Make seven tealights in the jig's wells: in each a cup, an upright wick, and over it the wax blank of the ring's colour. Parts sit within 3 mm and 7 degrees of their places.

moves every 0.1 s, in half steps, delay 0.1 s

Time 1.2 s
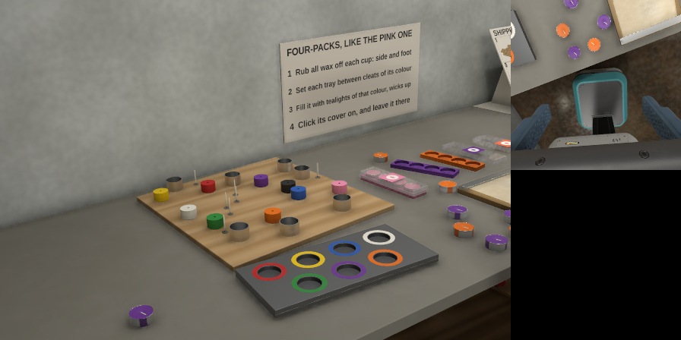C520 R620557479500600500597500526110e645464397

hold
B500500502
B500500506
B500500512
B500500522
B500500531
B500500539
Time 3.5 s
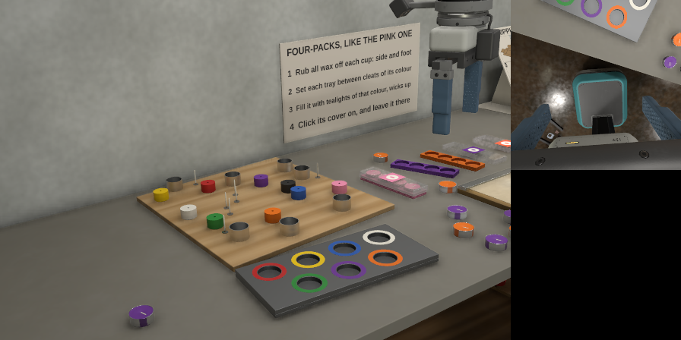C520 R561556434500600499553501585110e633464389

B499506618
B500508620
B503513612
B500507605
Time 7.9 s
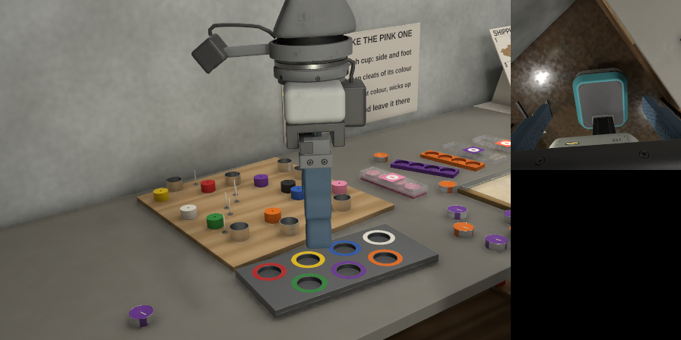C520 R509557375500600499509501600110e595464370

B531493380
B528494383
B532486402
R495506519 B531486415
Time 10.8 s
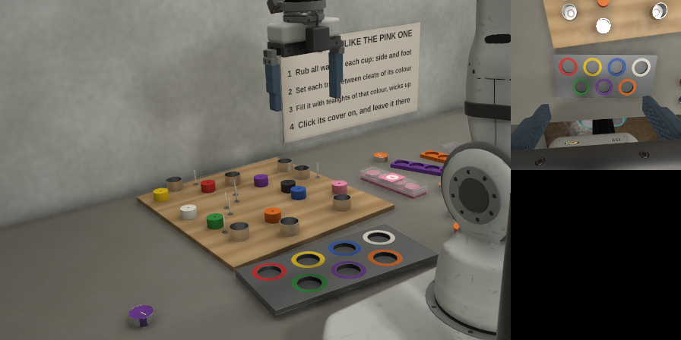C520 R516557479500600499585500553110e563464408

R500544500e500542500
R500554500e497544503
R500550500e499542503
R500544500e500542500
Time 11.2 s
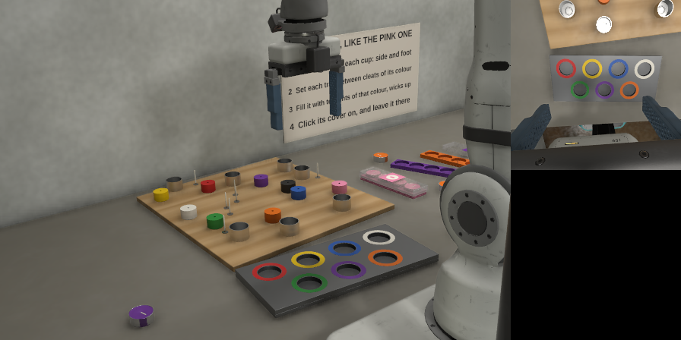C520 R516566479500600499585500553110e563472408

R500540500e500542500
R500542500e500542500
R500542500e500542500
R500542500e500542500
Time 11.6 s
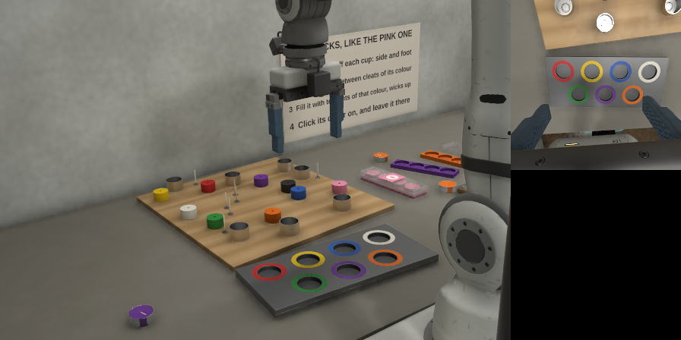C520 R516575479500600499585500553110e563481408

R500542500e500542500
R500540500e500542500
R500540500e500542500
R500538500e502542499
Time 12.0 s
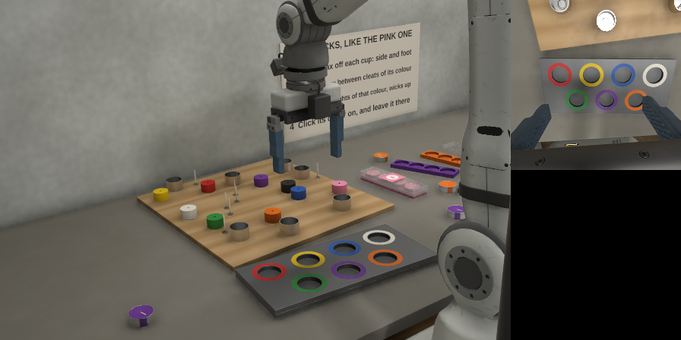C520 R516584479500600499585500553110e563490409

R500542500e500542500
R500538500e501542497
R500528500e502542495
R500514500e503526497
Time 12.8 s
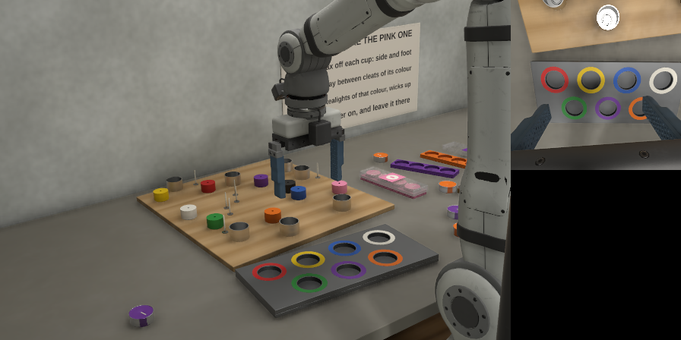C520 R516594479500600499585500553110e563501408

R499504503500500500460
R497510510500500500460
R494520524500500500460
R490530536
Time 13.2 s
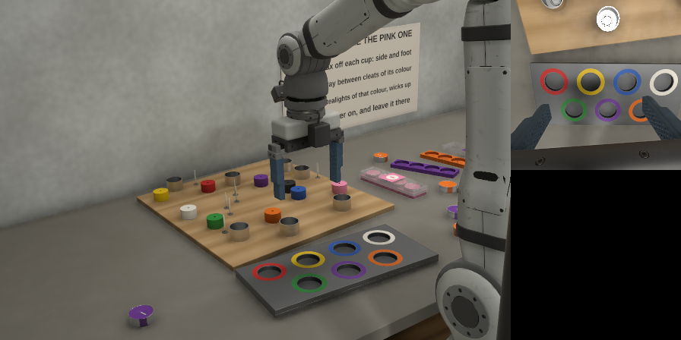C520 R515596481500600499585500553100e562502410

R485538555500500500460
R481540567500500500460
R478544577
R478546577
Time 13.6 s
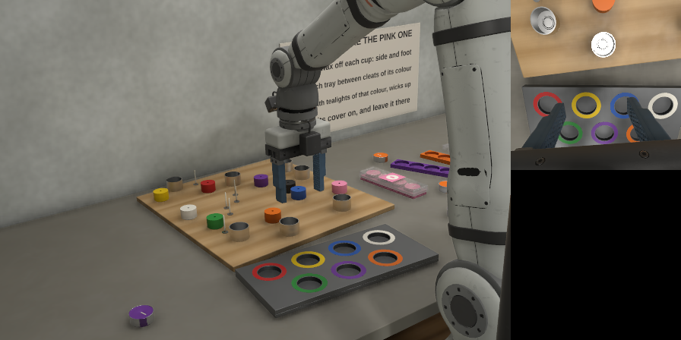C520 R512603492500600499585501553069e556503420

R481546567
R484542553
R490536536503500501500
R495532521
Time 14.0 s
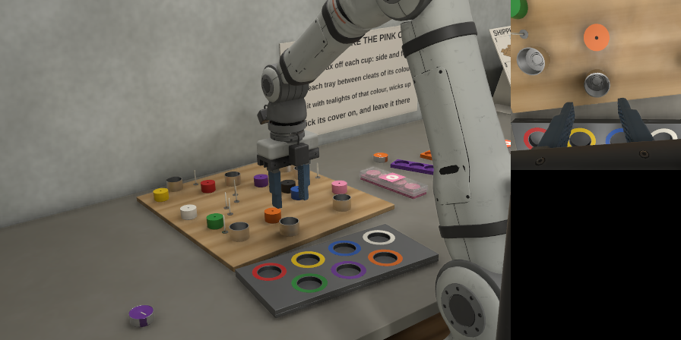C520 R508612505500600499585501553051e549508435

R498524507
R499516503
hold
hold
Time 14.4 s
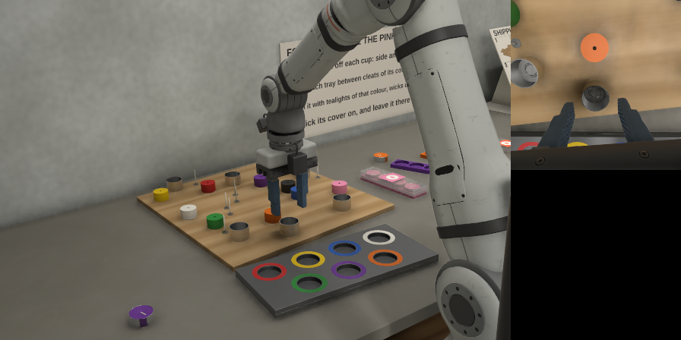C520 R508617507500600500585500553051e547510438

hold
R499508498500500500496
R500516500
R500522500
R500522500
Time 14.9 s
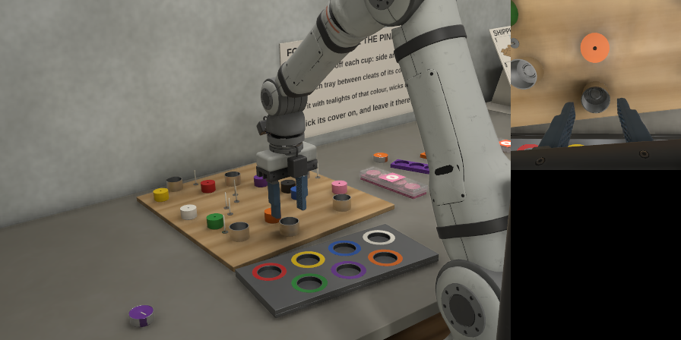C520 R507618507500600500585500553047e546510439

R500522500
R500520500
R500516500
R500510500
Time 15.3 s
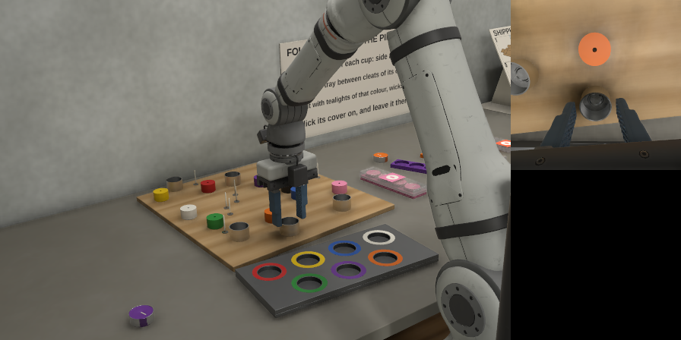C520 R507623507500600500585500553047e545512442

R500506500
hold
hold
hold
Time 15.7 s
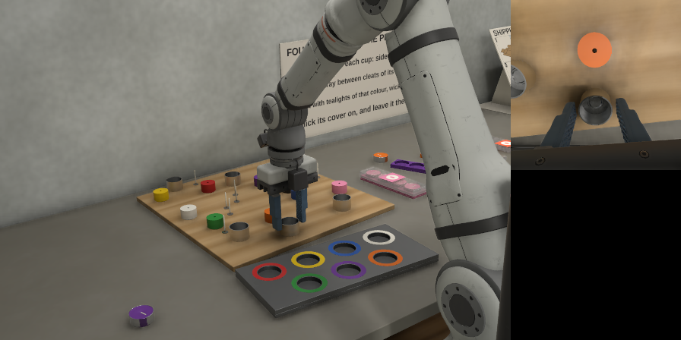C520 R507624507500600500585500553047e545512442

R500498500500500500497
R500498500500500500496
hold
R499500498500500500497
hold
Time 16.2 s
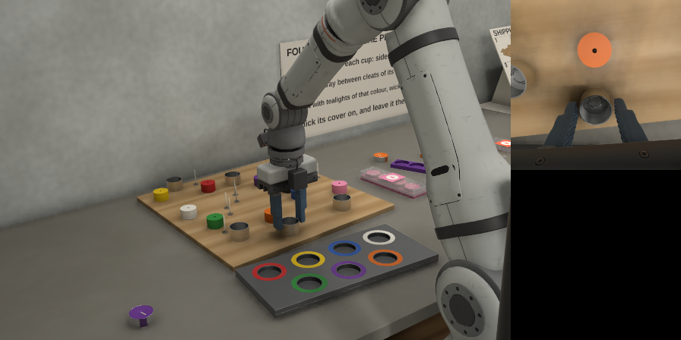C520 R507624507500600500585500553040e545512442

R500500500500500500497
hold
hold
hold
R500494500
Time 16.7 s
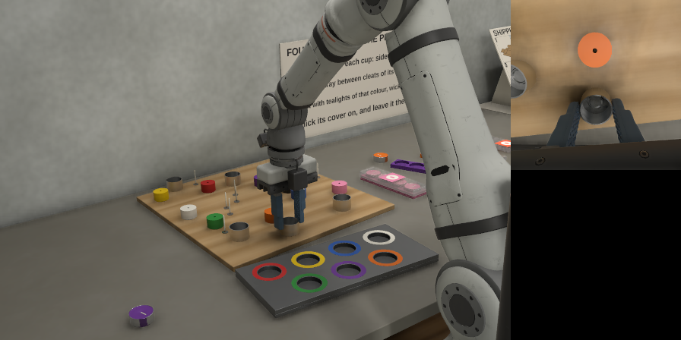C520 R507624507500600500585500553038e545512442

R500486500
R502476499
R501468497
R503460497
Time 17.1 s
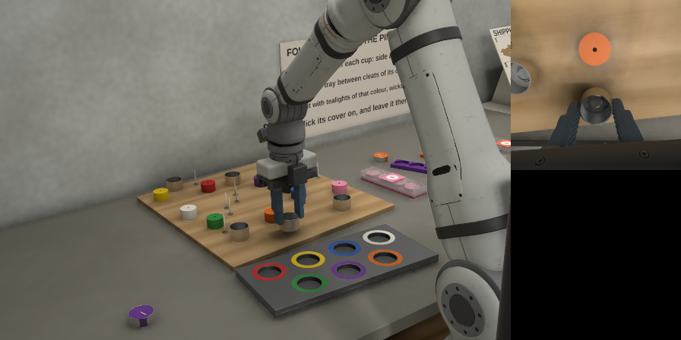C520 R508620507500600500585500553038e546511440

R508456493
R523458482
R539460468
R557468452
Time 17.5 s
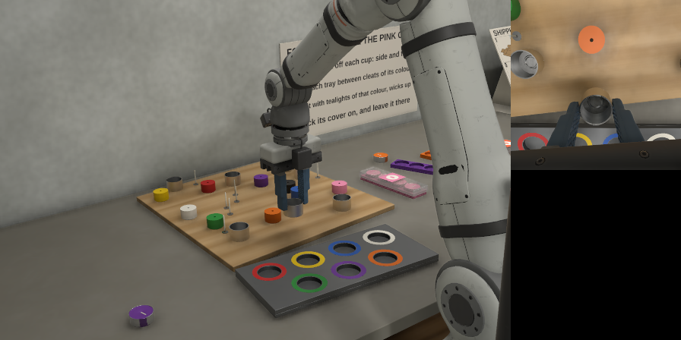C520 R511612504500600500585500553038e549508435

R571478440
R582490434
R585498431
R587508430
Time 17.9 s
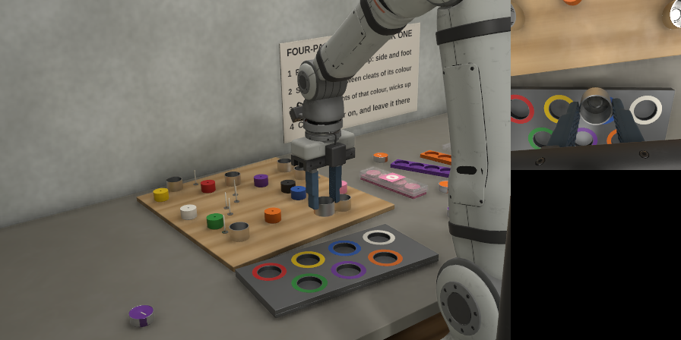C520 R526609492499600500585501553038e558503422

R584514433
R577520438
R565526447
R548528462
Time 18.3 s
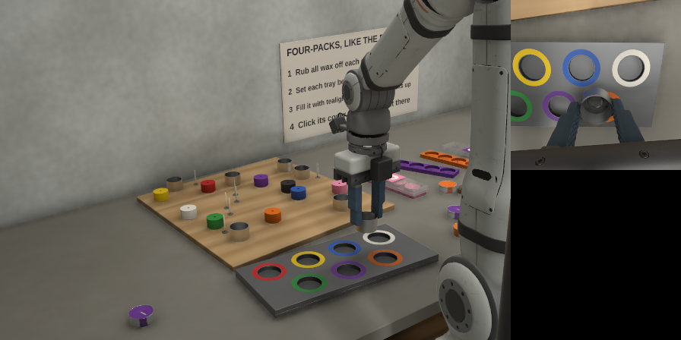C520 R542612479499600500585501553038e565501407

R529528476
R515526488
R505524496
R500518500
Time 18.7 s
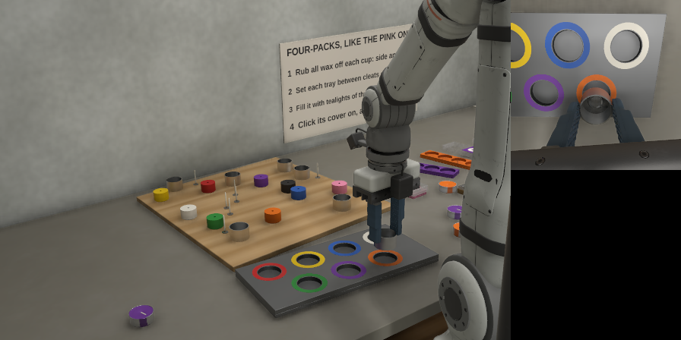C520 R548618474499600500585501553038e566501404

R500512500
R500504500
hold
hold
hold
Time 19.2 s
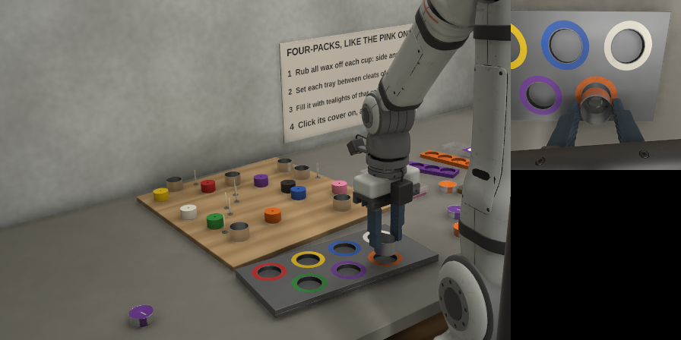C520 R548620474500600500585500553038e566501406

R500506500
R500512500
R500516500
R500516500
R500516500
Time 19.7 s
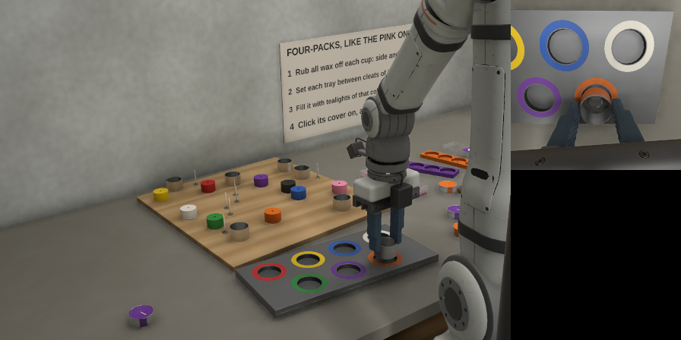C520 R548622474500600500585500553038e565501409

R500514500
R502510499
R502508499
R500504500
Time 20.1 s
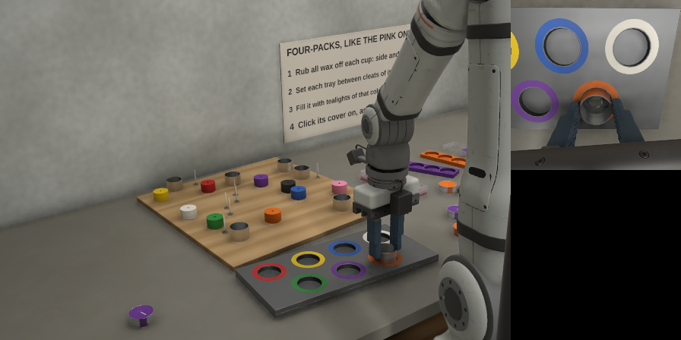C520 R548625475500600500585500553038e565502411

hold
hold
hold
R500500500500502500510
hold
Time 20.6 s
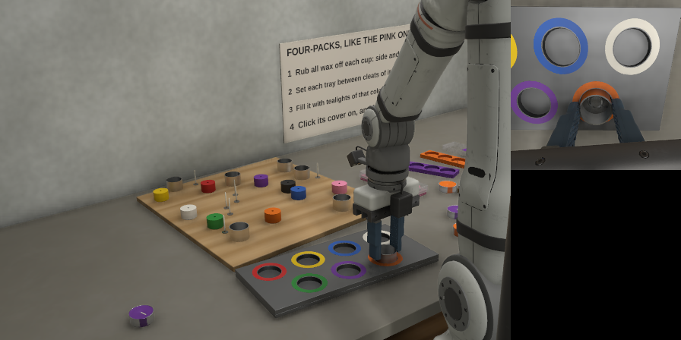C520 R548625475500600500585500553038e565502411

hold
hold
hold
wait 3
R500494500
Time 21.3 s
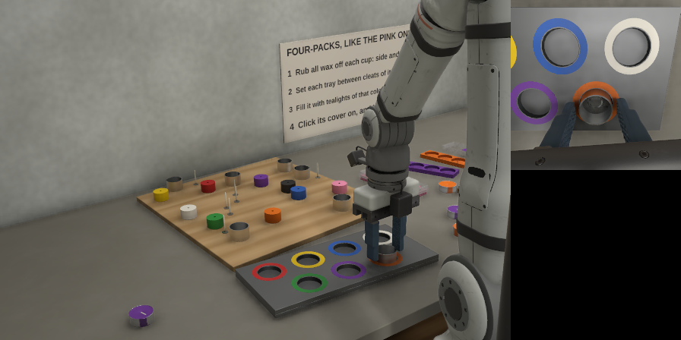C520 R548626475500600500585500552048e565502411

R500486500
R500476500
R500468500
R493462503
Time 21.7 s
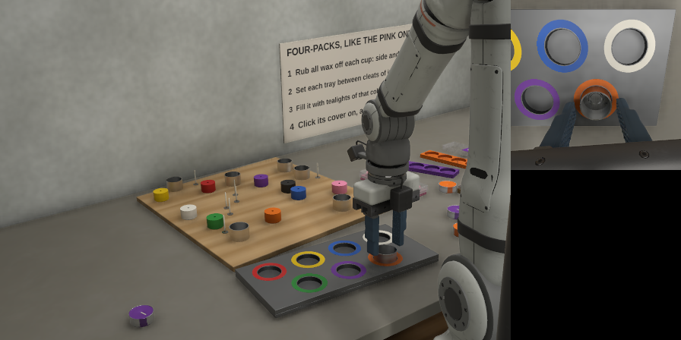C520 R548622474500600500585500552048e565501409

R484462508
R466466517
R448472527
R430482536
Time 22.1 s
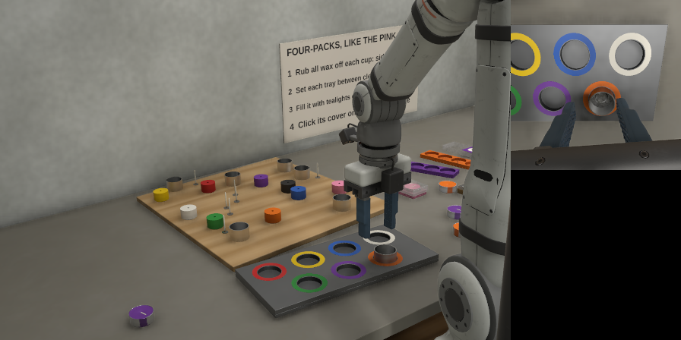C520 R543615477500600500585500552048e566501405

R418490543
R409496546
R407500547
R407500547
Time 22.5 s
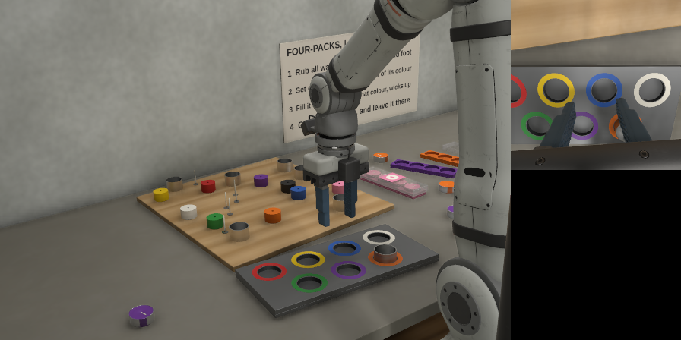C520 R526613485500600500585500552048e561502415

R407500549
R407500547
R407500547
R407500547
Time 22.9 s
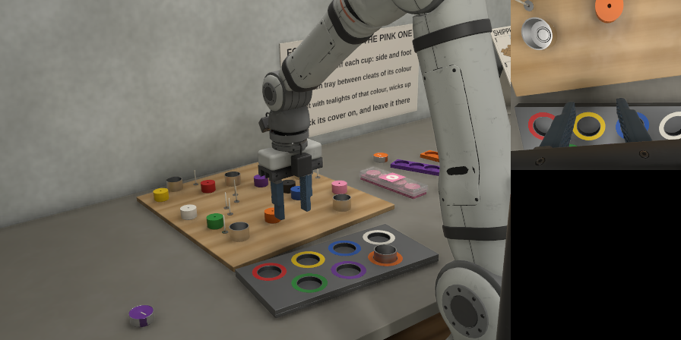C520 R506612495500600499585500552048e551506428

R407502547
R409504546
R412506545
R425510538
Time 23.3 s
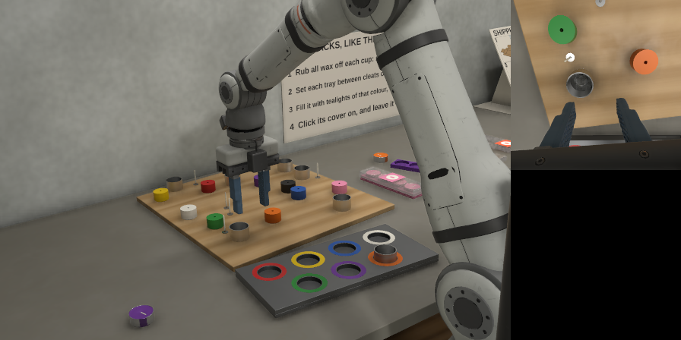C520 R487613505500600499585500552048e540512439

R439512530
R460514520
R477512513
R491510505
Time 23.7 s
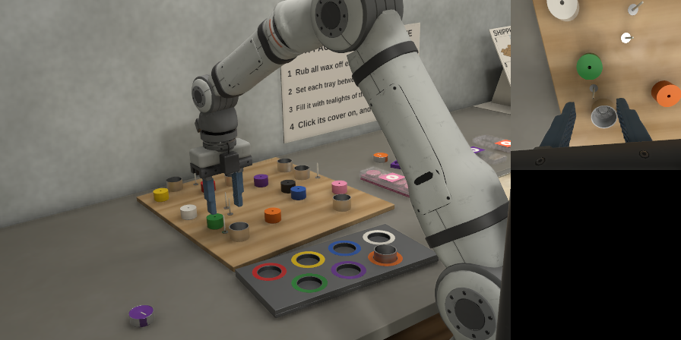C520 R476616510500600499585500552048e531518446

hold
R502502499
hold
R500500500
R500500500
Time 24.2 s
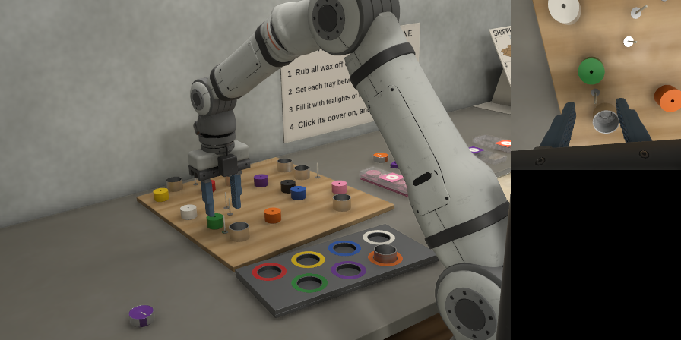C520 R475617511500600500585500552048e530519447

R500502500500498500465
R500506500
R500512500
R500516500
R500516500
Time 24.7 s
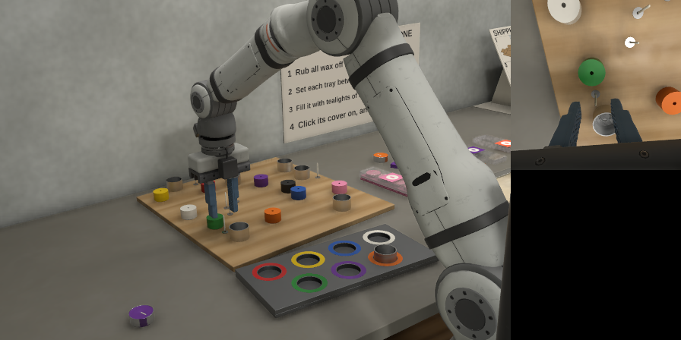C520 R475618511500600500585500553031e529520447

R500512500
R499510498
hold
hold
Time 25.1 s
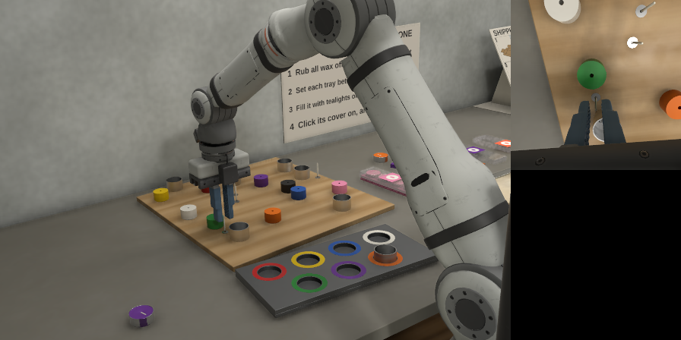C520 R475621510500600500585500553013e529520448

hold
R502498499500500500497
hold
hold
R500500500500500500497
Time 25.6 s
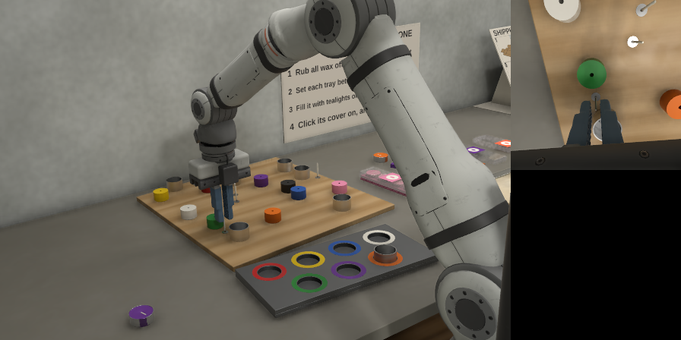C520 R475621510500600500585500553010e529520448

hold
R500500500500500500497
hold
hold
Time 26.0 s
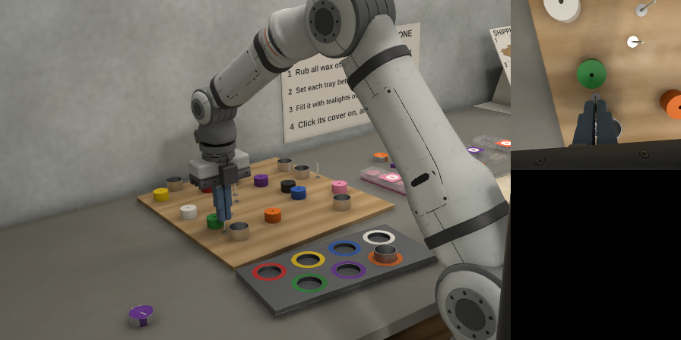C520 R475621510500600500585500553002e529520448

R500498500
R500494500
R500486500500500500507
R500476500
R500466500
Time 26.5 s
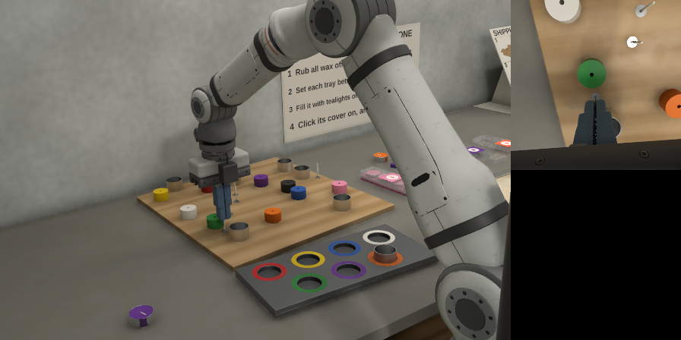C520 R475620510500600500585500553001e529520448

R504460499
R510456494500500500507
R525456488
R543460479
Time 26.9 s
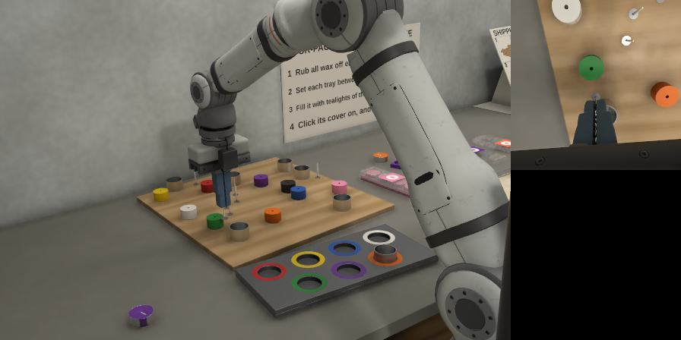C520 R476612510500600500585500553002e531518445

R565468468
R580478458
R591488452
R596494450
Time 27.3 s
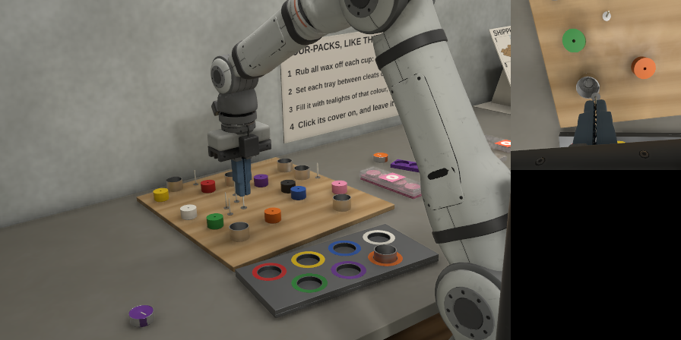C520 R491605503499600500585501553002e544509434

R597498452
R597500452
R597500452
R596500450
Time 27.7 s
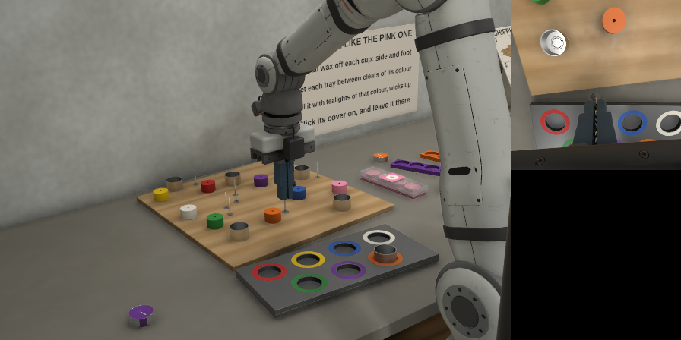C520 R508605494499600500585501553002e553505425

R596502450
R597508452
R595514452
R591518454
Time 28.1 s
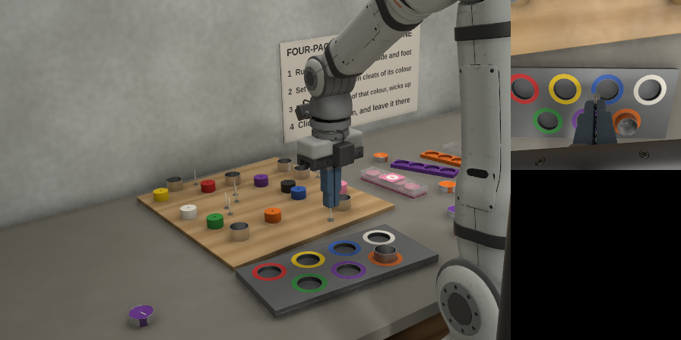C520 R528606484499600500585501553002e563502411

R579522461
R563522469
R541522480
R524520489
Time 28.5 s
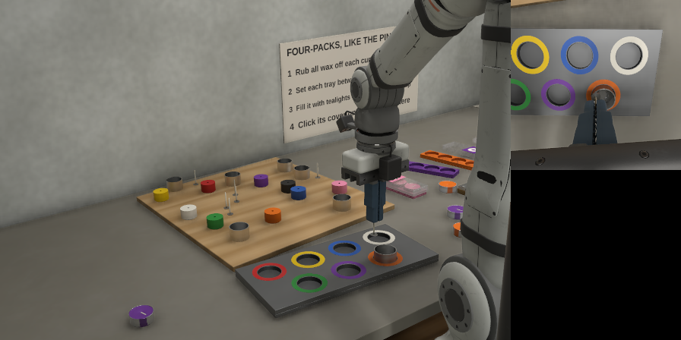C520 R546611475499600500585501553002e567501401

R511516496
R504510499
R500506500
R498502501
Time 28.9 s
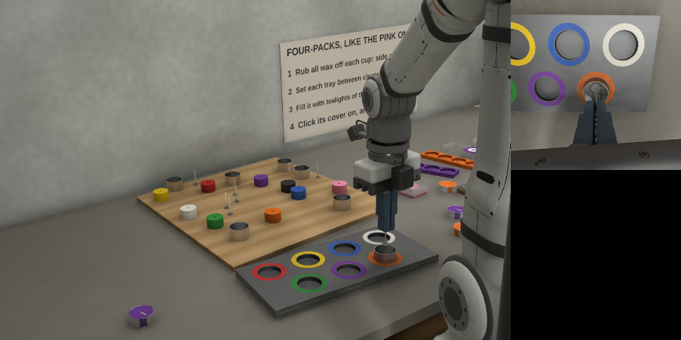C520 R548614474500600500585500553002e567501402

hold
hold
R500506500
R500512500
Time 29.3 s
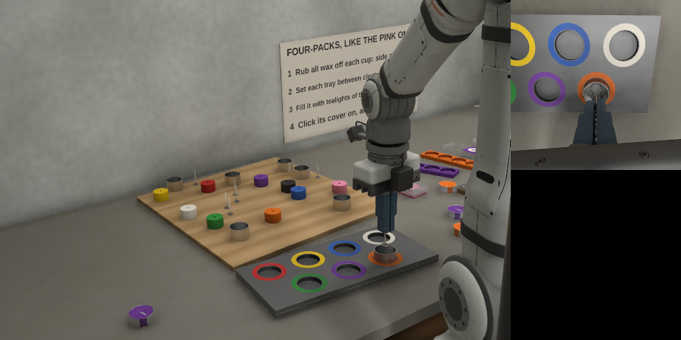C520 R548614474500600500585500553002e567501402

R502516499
R502516499
R502518499
R500520500
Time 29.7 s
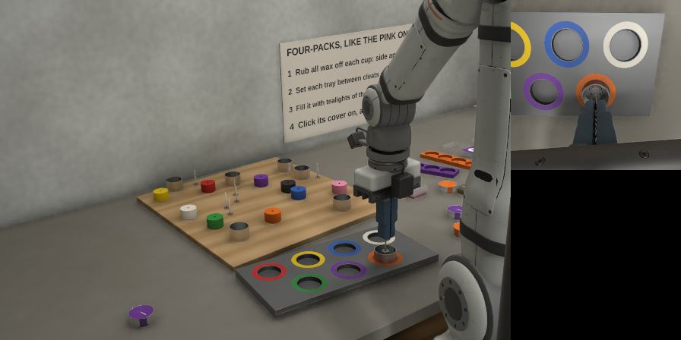C520 R548617474500600500585500553002e566501404

R500518500
R499514498
R500510500
R500506500
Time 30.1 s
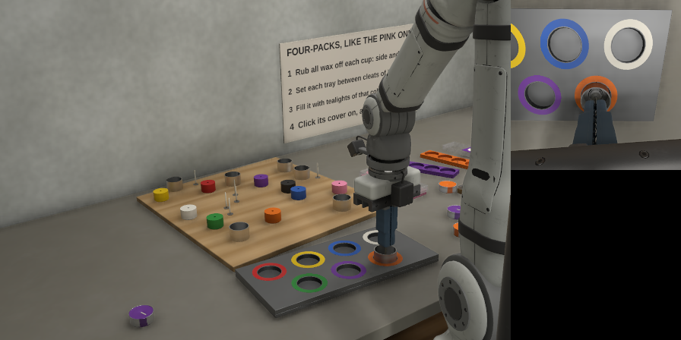C520 R548621474500600500585500553002e566501407

R500504500
hold
hold
hold
R500498500500500500514
